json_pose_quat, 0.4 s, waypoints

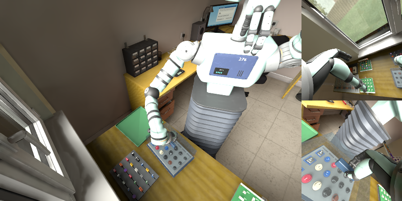R 366 -232 136, 0 0 -100, -80 59 0, 11, tips 12 25 104, 18 49 105, 4 49 105. L 399 -79 740, 0 0 -100, -100 0 0, 81, tips 13 10 103, 18 -89 104, 3 -90 105. Base. Camera 777 -187 875, -67 -25 -70, -30 95 -5
{"right": {"position": [0.366, -0.232, 0.136], "rotation": [0.001, -0.450, 0.893, -0.002], "gripper": 0.011, "thumb": [0.012, 0.025, 0.104], "index": [0.018, 0.049, 0.105], "middle": [0.004, 0.049, 0.105]}, "left": {"position": [0.399, -0.079, 0.740], "rotation": [0.001, 0.708, -0.707, -0.001], "gripper": 0.081, "thumb": [0.013, 0.010, 0.103], "index": [0.018, -0.089, 0.104], "middle": [0.003, -0.090, 0.105]}, "base": [0.000, 0.000, 0.000]}

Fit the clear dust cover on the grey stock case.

{"right": {"position": [0.362, -0.234, 0.109], "rotation": [-0.003, -0.466, 0.885, -0.003], "gripper": 0.000, "thumb": [0.013, 0.042, 0.099], "index": [0.017, 0.039, 0.101], "middle": [0.003, 0.044, 0.103]}, "left": {"position": [0.399, -0.078, 0.739], "rotation": [0.000, 0.707, -0.707, -0.001]}, "base": [0.000, -0.001, 0.000]}
